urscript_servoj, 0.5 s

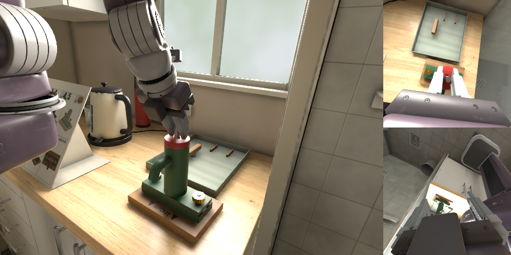R joints 4 -4 15 122 33 52 27, 340 -113 323, 3 43 -90, -80 -53 -28, 94. L joints 24 -4 38 130 -84 29 -33, 255 394 210, -1 52 -85, 100 3 1, 22. Torso joints 863. Base. Camera 493 44 375, -47 81 -35, 85 52 6
servoj([0.0742, -0.0698, 0.2685, 2.1245, 0.5834, 0.9105, 0.4765]) # right
rq_move(0) # right
servoj([0.4228, -0.0750, 0.6570, 2.2623, -1.4629, 0.5053, -0.5752]) # left
rq_move(194) # left
set_torso([0.863])
set_base([0.000, 0.000, 0.0000])

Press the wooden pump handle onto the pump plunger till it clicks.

servoj([0.0730, -0.0698, 0.2654, 2.1215, 0.5806, 0.9151, 0.4819]) # right
servoj([0.4339, -0.0708, 0.6503, 2.2673, -1.4563, 0.4871, -0.5887]) # left
set_base([0.000, 0.000, -0.0003])
